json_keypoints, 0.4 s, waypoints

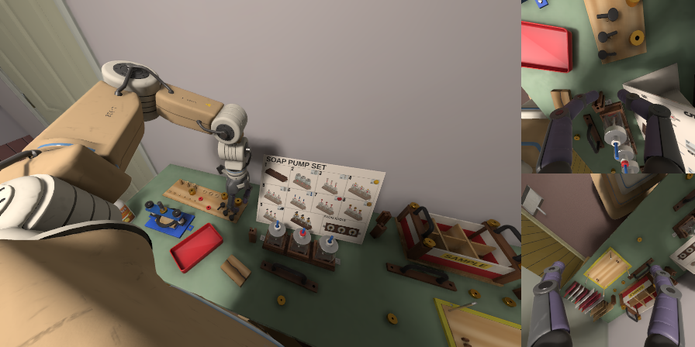R 282 -315 356, 0 0 -100, 50 87 0, 126, tips 0 -74 146, 0 74 147. L 348 338 131, 0 -1 -100, 100 4 0, 28, tips 0 22 146, 0 -22 146. Base. Head 38 42. Camera 90 51 623, 59 45 -67, 61 -79 0
{"right": {"points": [282.2, -314.4, 475.9, 245.7, -378.0, 356.1, 318.7, -251.4, 355.8], "thumb": [0.0, -74.4, 146.1], "index": [0.0, 73.7, 146.7]}, "left": {"points": [348.8, 339.0, 250.9, 372.1, 339.4, 130.8, 324.6, 337.4, 131.0], "thumb": [0.0, 22.3, 145.7], "index": [0.0, -21.9, 146.3]}, "base": [0.0, 0.0, 0.000], "head": [0.656, 0.734]}

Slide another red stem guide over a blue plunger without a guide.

{"right": {"points": [282.1, -313.6, 476.0, 245.6, -377.3, 356.3, 318.7, -250.8, 355.8], "index": [0.0, 73.6, 146.8]}, "left": {"points": [316.5, 491.7, 193.6, 338.1, 502.5, 73.7, 295.8, 480.8, 73.5], "thumb": [0.0, 21.7, 145.6], "index": [0.0, -22.0, 146.2]}}
